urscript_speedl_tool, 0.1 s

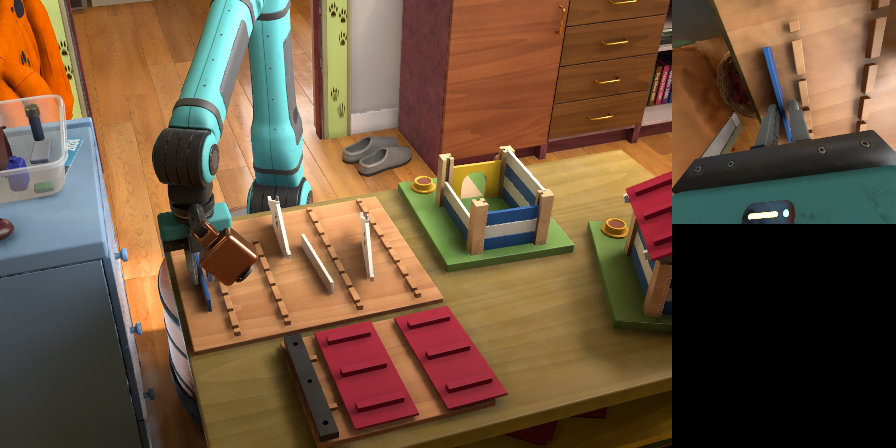R -229 808 1044, 0 100 1, 95 0 31, 15. Camera 839, 0 56 83, 100 1 0

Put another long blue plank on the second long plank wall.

speedl(in_tool([0.000, 0.000, 0.000, 0.00, 0.00, 0.00]), a=5)
rq_move(255)
